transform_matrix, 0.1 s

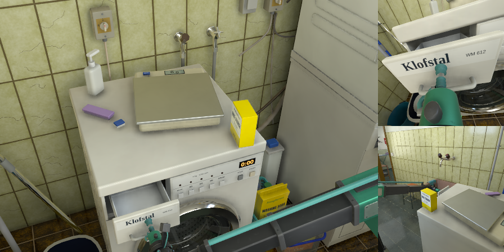R 292 839 935, 100 8 0, 8 -100 0, 0. Camera -473 951 1914, 75 -24 -62, -30 -95 1
matrix: -0.001 0.080 0.997 0.292 -0.003 -0.997 0.080 0.839 1.000 -0.003 0.001 0.935; gripper: 0.000

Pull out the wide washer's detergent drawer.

matrix: -0.001 0.079 0.997 0.268 -0.003 -0.997 0.079 0.837 1.000 -0.003 0.001 0.936
